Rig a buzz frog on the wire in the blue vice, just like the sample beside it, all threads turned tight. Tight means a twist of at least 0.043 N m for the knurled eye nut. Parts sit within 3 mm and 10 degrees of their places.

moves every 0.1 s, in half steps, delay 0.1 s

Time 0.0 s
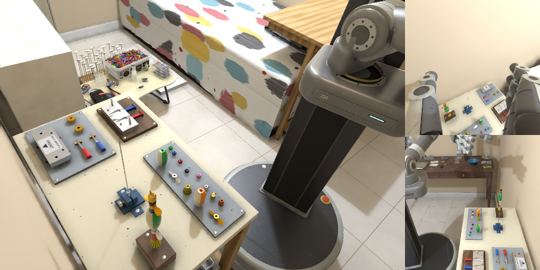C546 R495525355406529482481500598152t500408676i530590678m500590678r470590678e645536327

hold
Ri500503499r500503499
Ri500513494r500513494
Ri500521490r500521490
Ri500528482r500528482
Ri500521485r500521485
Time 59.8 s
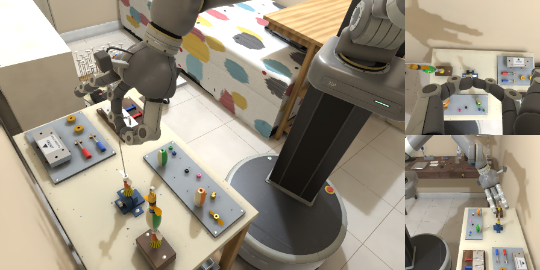C546 R467597346462588472436497576000t500489658i530624658m500509660r470624657e587508349

Rt500502499i500494505r500492506
R498500501497500503500t500502499i500494505r500494505
R496502501494500506500i500493505r500494504
R498502501496500506500i500493505r500495504
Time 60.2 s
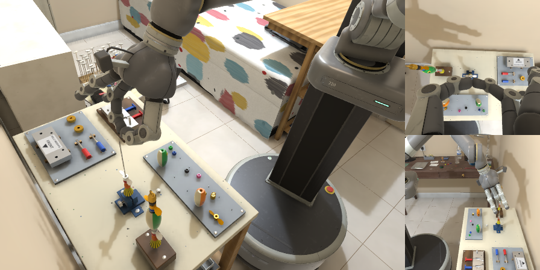C546 R467597346461588471436497576000t500488658i530618663m500508660r470617663e587508350

Rr500496503
Rt500501499r500497502
hold
hold
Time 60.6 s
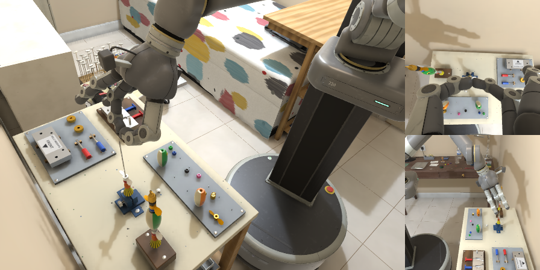C546 R466598346459586469436497577000t500488658i530611667m500508660r470611668e587507350

Rm500498499
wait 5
Rt500501499
R503506501502498499500t500500499m500499499r500501500
R507524502505496496500t500497500i500505497m500504500r500506496
R513546506508492493500t500492500i500511492m500510500r500511492
R518568511515488489500t500490501i500513490m500513500r500513490
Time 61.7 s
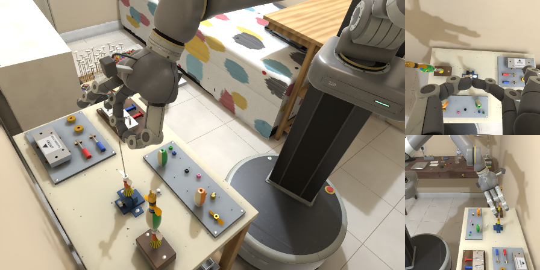C546 R468601346462588471434496575000t500486658i530614666m500509660r470613666e587508350

R525584513520484485500t500492500
R527592512522482484500e476546478
R530594513522484484500r500501499e479552475
R530592513523484486500m500499500e482554477
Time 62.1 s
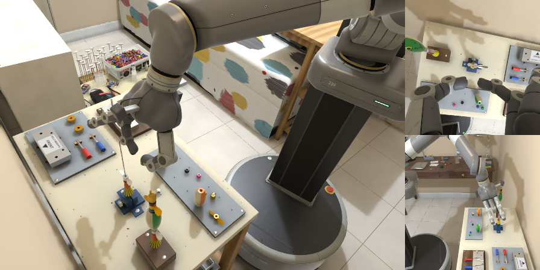C546 R473621349475595481424493565020t500478658i530624657m500521660r470625657e581516346

R528592514523484488500m500499500e486556475
R528588514523484488500e490558476
R525578511520486489500e493554479
R515558508513492494500
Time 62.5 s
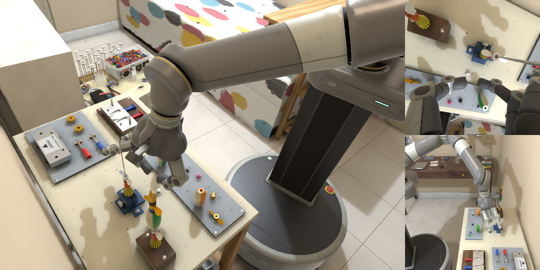C546 R480641352486599495416490554020t500477657i530625657m500520660r470625657e578528341

R508534504506496498500
R503518501
R500508500
hold
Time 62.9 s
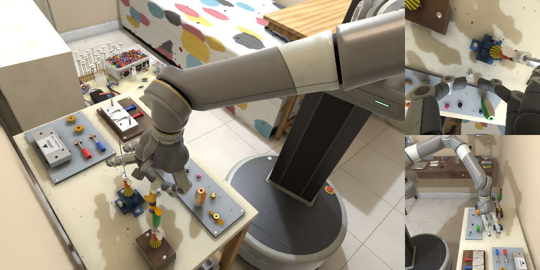C546 R482648353488599499415490551020t500477658i530625657m500520660r470625657e577534339

hold
R502514499
R502530499
R500534500
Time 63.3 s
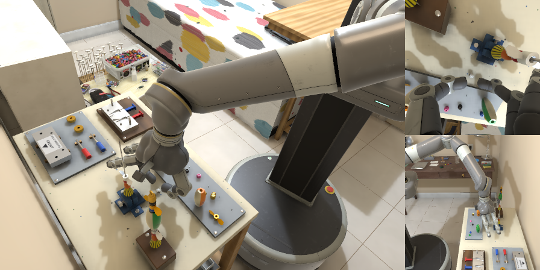C546 R482650353488599499415490551020t500477658i530625657m500520660r470625657e577535339

R500528500t500504500m500496500
R500518500t500505500
R499510498m500495500
Rt500504500m500495500
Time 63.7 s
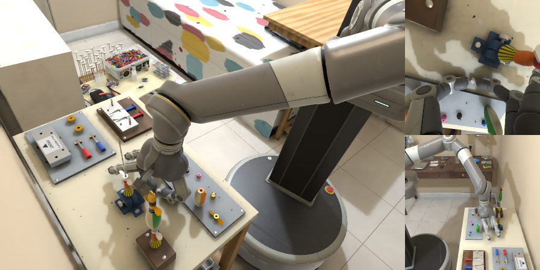C546 R482655353488599499415490551013t500480657i530625657m500517660r470625657e575538338

Rm500495500
Rt500502501m500495500
Rt500498501m500499500
Rt500500499i500498502m500496497r500497503
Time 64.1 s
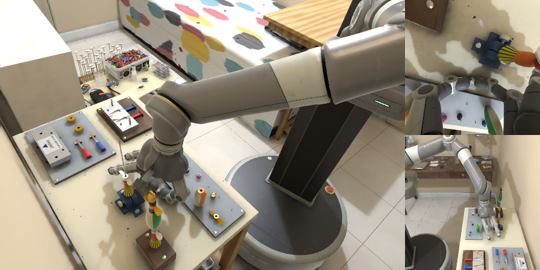C546 R482656353488599499415490551007t500483657i530625657m500513660r470625657e575538338

Ri500496504r500494505
Rt500503500i500494505m500495498r500494505
R501496502t500503500m500496499r500495504
R501492502i500496503r500494504
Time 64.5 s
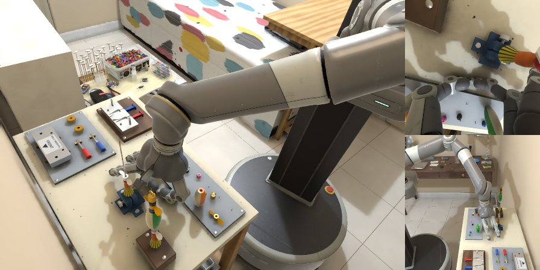C546 R482656353488599499415490551006t500483657i530620661m500512659r470619662e575539338

R500486500i500495504r500494504
R499478498t500503499i500493505m500495498r500493505
R500462500t500504498i500492506m500494497r500492505
R500444500i500493505m500493497r500492505e516474503
